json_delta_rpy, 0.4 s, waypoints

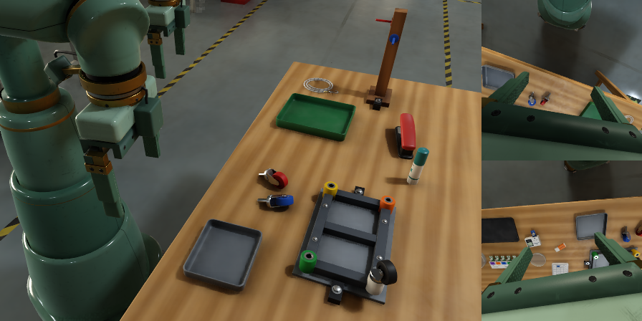R 444 -350 296, 0 0 -100, 0 100 0, 110. L 346 42 276, 0 0 -100, 0 100 0, 110. Camera 664 -706 638, -17 77 -62, 98 22 1

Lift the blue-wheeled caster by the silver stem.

{"right": {"position": {"x": 0.4, "y": -0.7, "z": -99.2}}, "left": {"position": {"x": 0.2, "y": -0.4, "z": -98.5}}}
